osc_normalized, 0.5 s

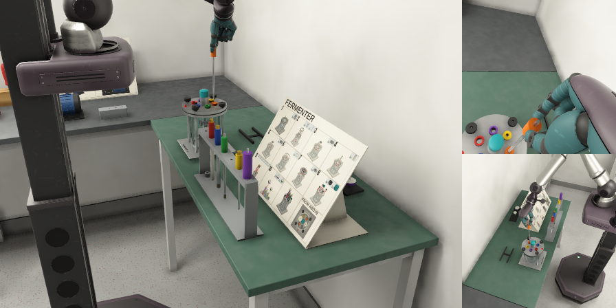R 454 316 384, -23 13 -97, 49 87 0, 6, tips 16 32 124, 16 60 125, 7 45 63, -10 43 56, -22 41 51. Base. Camera 75 -1169 711, 26 86 -43, 96 -28 0

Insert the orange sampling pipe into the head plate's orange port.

[0.008, -0.014, -0.147, 0.005, -0.012, 0.000, 1.00, -0.006, -0.005, 0.005, 0.000, 0.000, 0.000, 0.000, 0.000, 0.000, 0.000, 0.000, 0.000, 0.000, 0.000, 0.000, 0.000, 0.000, 0.000]
